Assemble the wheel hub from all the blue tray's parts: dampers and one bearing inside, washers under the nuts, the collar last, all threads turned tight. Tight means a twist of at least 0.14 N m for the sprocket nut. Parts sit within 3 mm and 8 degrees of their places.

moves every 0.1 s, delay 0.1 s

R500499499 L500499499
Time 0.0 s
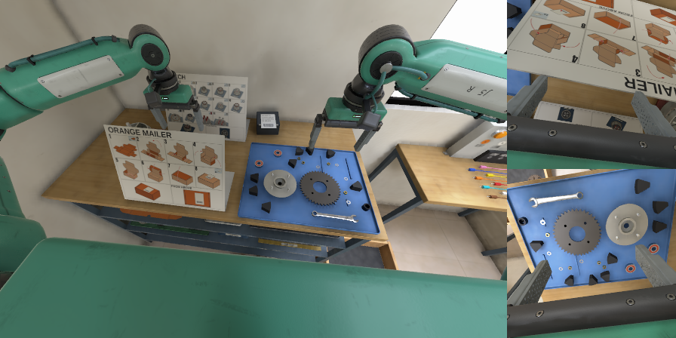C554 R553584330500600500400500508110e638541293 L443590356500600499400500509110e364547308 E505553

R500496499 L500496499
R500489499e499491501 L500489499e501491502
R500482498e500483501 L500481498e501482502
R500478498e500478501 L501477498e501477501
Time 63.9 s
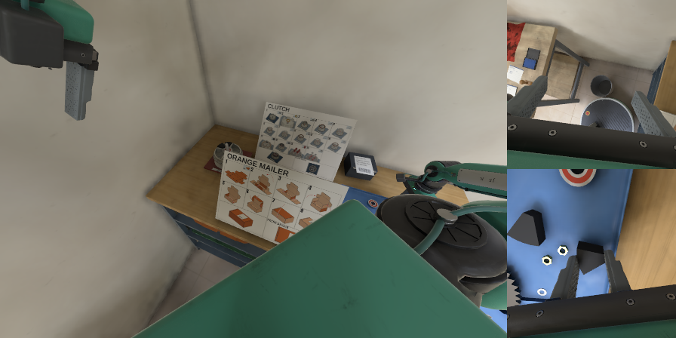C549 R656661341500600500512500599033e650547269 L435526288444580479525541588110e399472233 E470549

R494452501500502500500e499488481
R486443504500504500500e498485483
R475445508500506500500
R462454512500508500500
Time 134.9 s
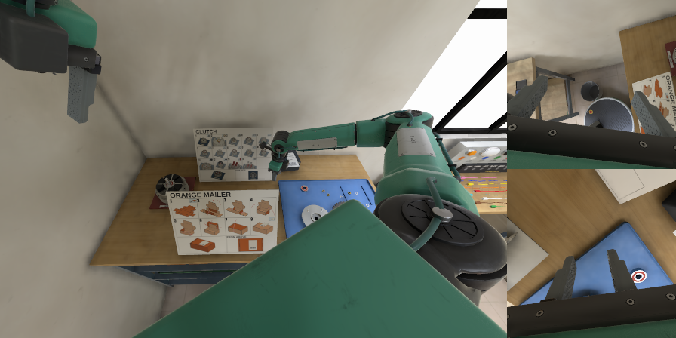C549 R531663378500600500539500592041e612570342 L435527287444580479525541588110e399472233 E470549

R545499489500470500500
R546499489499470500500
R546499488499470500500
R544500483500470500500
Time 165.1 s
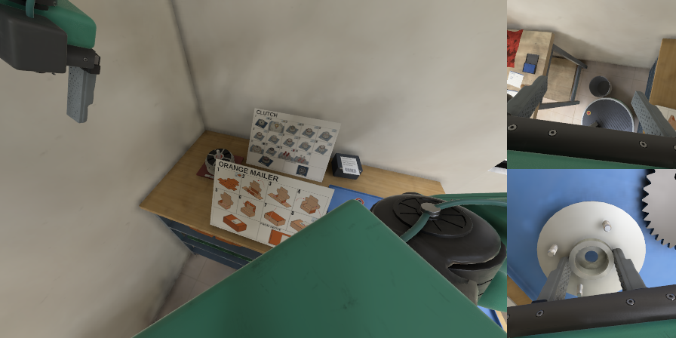C549 R611662309500600499583500445055e648535263 L435527287444580479525541588110e398472234 E470549

R487444522e492481487
R480455535e499496507
R474470546e505512528
R469484553e507523547
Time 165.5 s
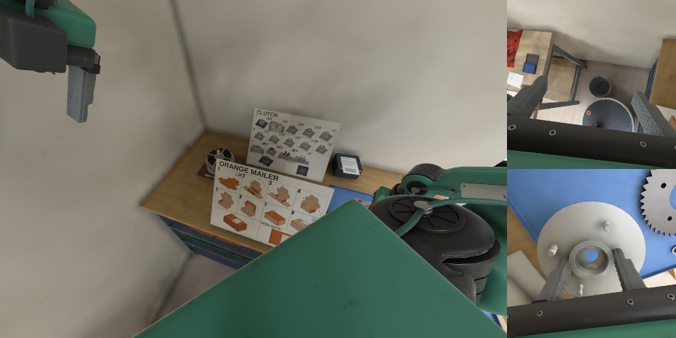C549 R606640319500600500583500445055e646526258 L435527288444580479525540588110e399473235 E470549

R464494552e504528559
R459497549e500531562
R454498543e496533560
R449497539
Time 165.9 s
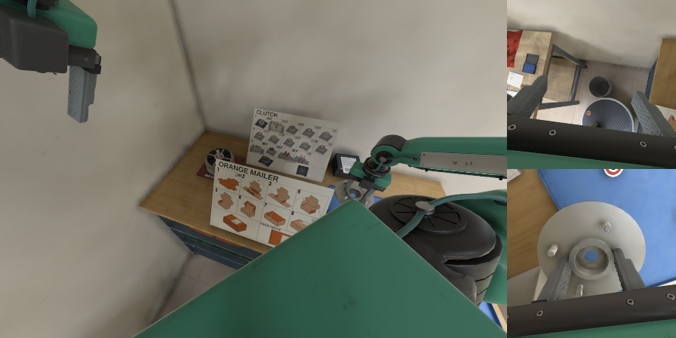C549 R589636343500600499583500445055e647541286 L435527287444580479525541588110e399472233 E470549

R447497536501499500500
R446498534
R444498532
R442498530
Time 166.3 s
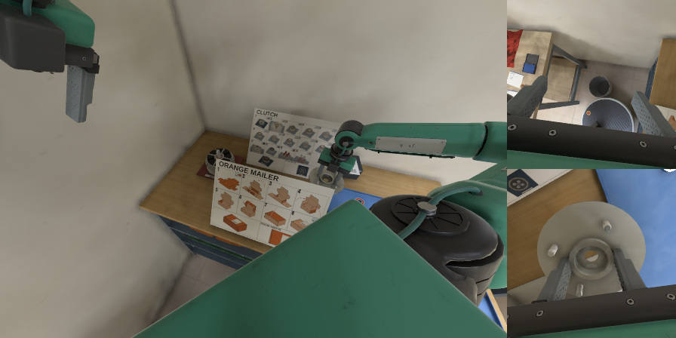C549 R569636357500600500584500445055e642551306 L435527287444580479525540588110e399472233 E470549

R442498527
R440497526
R440497525e455523549
R440497524
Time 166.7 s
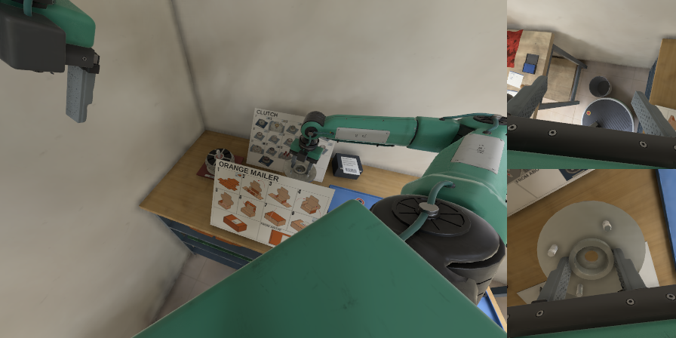C549 R541636370500600500584500445055e622567334 L435527287444580479525541588110e399472233 E470549

R440497524
R441498524
R441497524
R441498524
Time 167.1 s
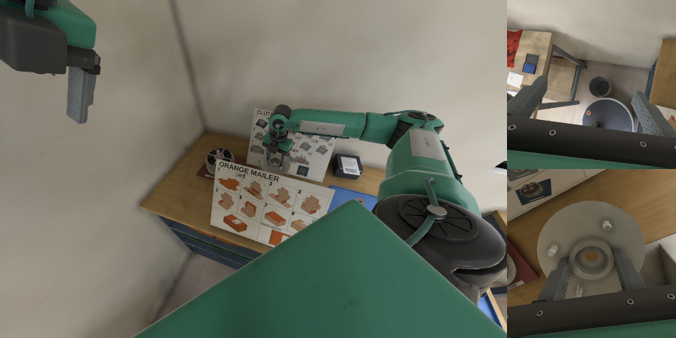C549 R519636380500600500584500445055e606573346 L435527287444580479525540588110e399472233 E470549

R441498524501499500500e441507526
R441497524e438504523
R440497525e438504518
R440497525e435503514
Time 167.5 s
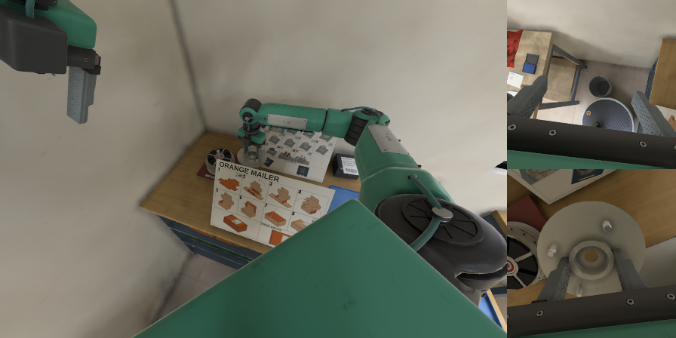C549 R494636391500600500584500446055e581577357 L435527287444580479525541588110e400472233 E470549

R441497525
R442497525
R446501523
R452507520
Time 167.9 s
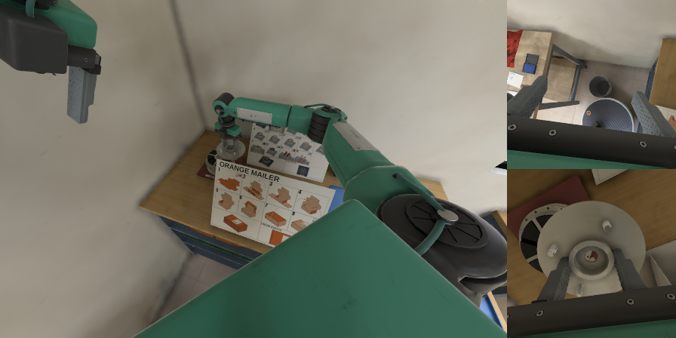C549 R468636402500600499584499446055e553578362 L436527287444580479525541588110e400472233 E470549

R466513514
R485515507
R499512502
R503505500
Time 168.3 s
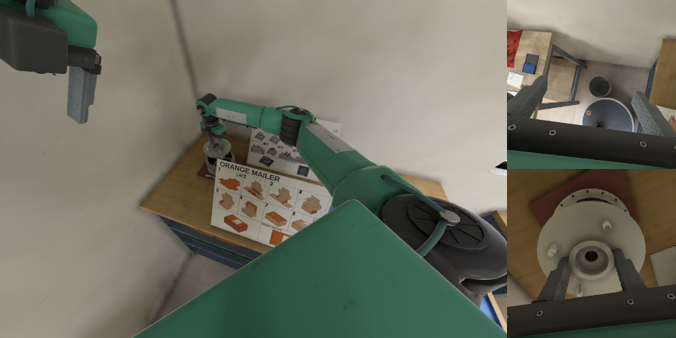C549 R453642408500600500584500446055e534580360 L436527287444580479525540588110e401472233 E470549

hold
R501498498
hold
hold
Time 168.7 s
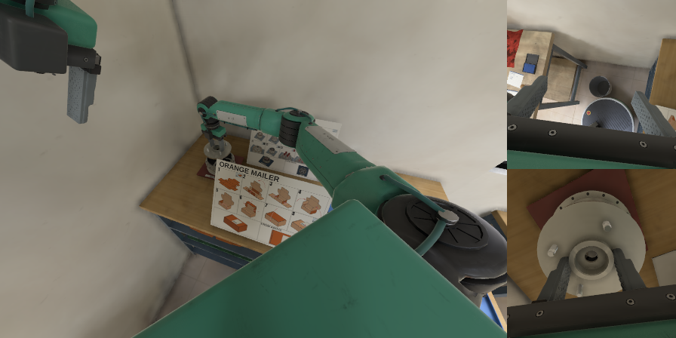C549 R453643408500600500584500446055e533580360 L436527287444580479525540588110e400472233 E470549

R501501498
R501506498
R501509498
R500510498
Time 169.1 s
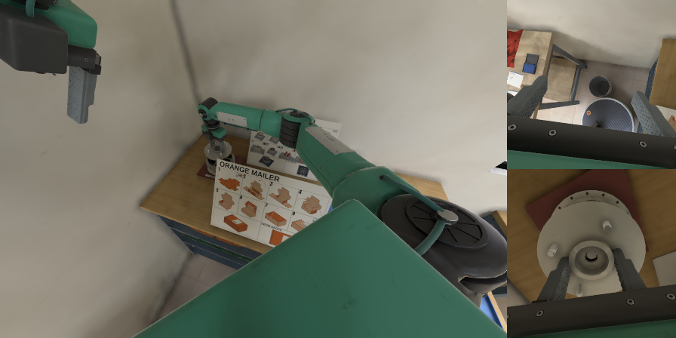C549 R453645408500600500584500446055e533581360 L436527287444580479525540588110e400472233 E470549

R501510499
R501510499
R500510498
R500511498
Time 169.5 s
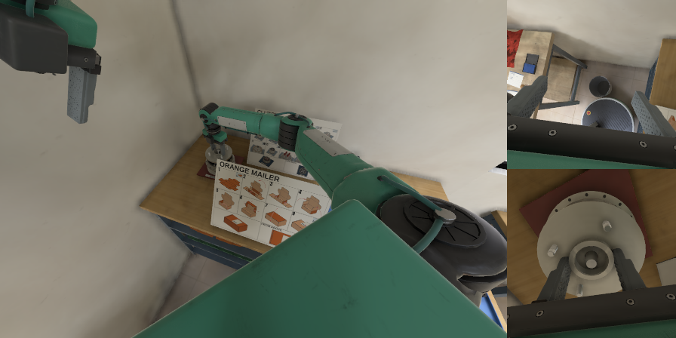C549 R454651408500600500584500446055e532583359 L436527287444580479525540588110e400472233 E470549

R501509498
R501506498
R500502498
hold
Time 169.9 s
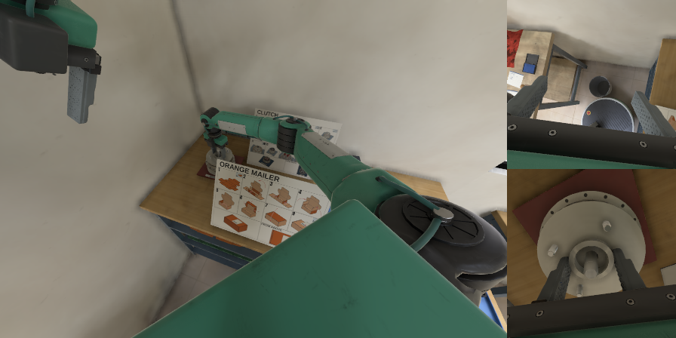C549 R453655408500600500584500446055e531585358 L436527287444580479525540588110e400472233 E470549

hold
hold
R500498499
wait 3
R500497498
hold
hold
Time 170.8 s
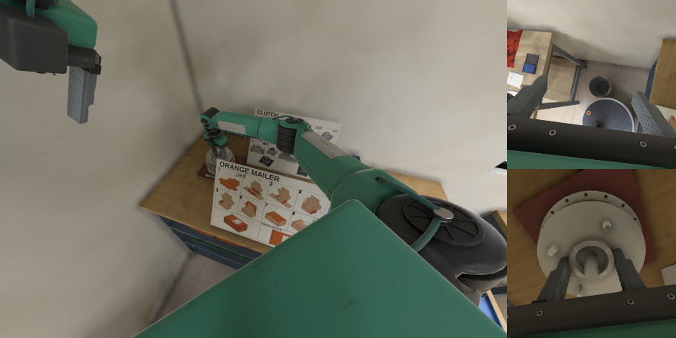C549 R453655408500600500584500446055e531585358 L436527287444580479525541588110e400472233 E470549

hold
R501499499500500500510
R500500499500500500509
R500502498
hold
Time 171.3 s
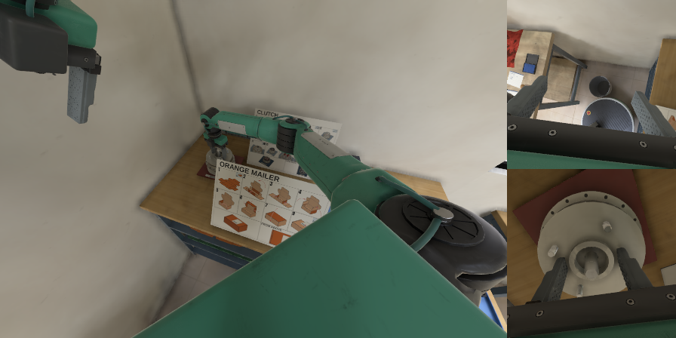C549 R453655409500600500584500446064e531585358 L436527287444580479525540588110e400472233 E470549

hold
hold
R501499498
R501492498
R503482498
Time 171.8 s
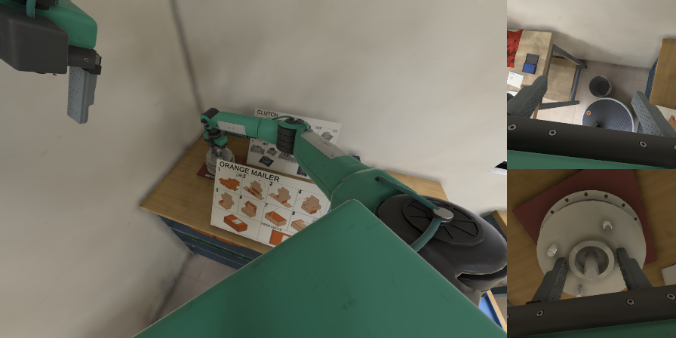C549 R453655408500600500584500446064e531585358 L436527287444580479525540588110e400472233 E470549

R512470495
R525466490
R543478484
R558492479
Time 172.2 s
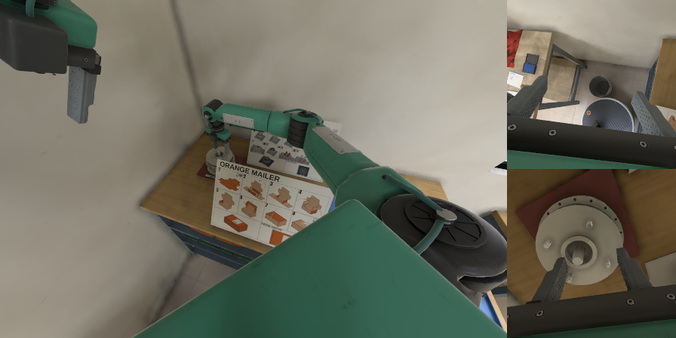C549 R461644406500600500584500446064e540581361 L436527287444580479525540588110e401472233 E470549

R565499477500499500500
R564500477
R564500477
R564500476499499499500
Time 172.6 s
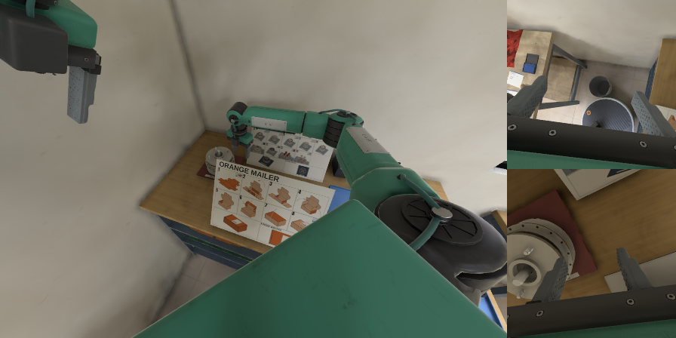C549 R487644397499600501585501447064e569581360 L436527287444580479525541588110e400472233 E470549

R564499476
R564499476499499500500
R564499477
R563500477
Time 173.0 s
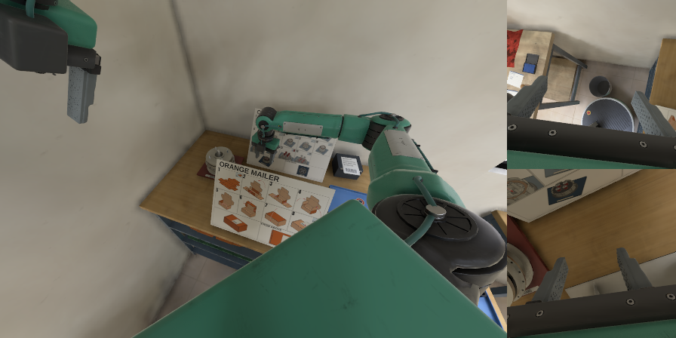C549 R514643388500600501585501448064e596578351 L435527287444580479525541588110e400472233 E470549

R563500477499499499500
R563499477
R562499477499499500500
R562499477
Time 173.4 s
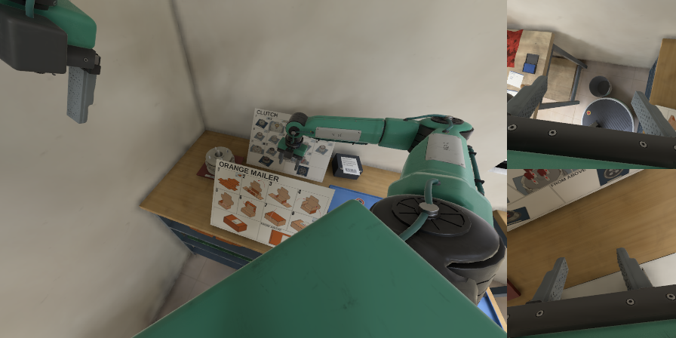C549 R545644378500600500586500449064e624568332 L435527287444580479525541588110e399472233 E470549

R563500477500499500500
R563500477
R563500477
R563501478500499500500e523472456
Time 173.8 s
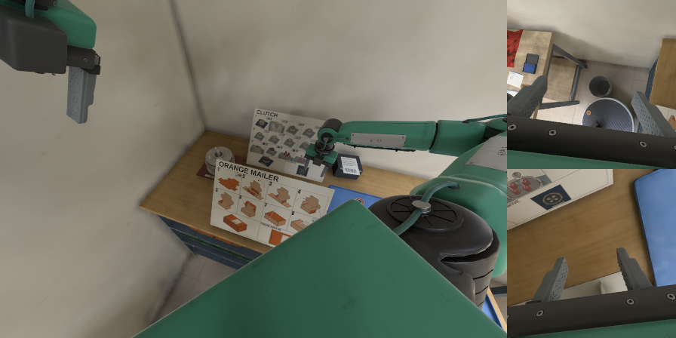C549 R572644369500600500586501450064e638555312 L435527287444580479525541588110e399472233 E470549

R562502478e519475456
R561502478
R562503477500499499500
R561507477
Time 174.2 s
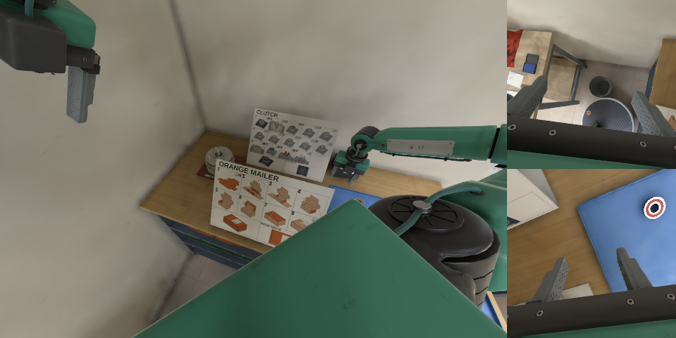C549 R598646360500600501587501451064e645543294 L435527287444580479525541588110e399472234 E470549

R558517479
R551529482
R537541486500499500500e500506505
R521545492
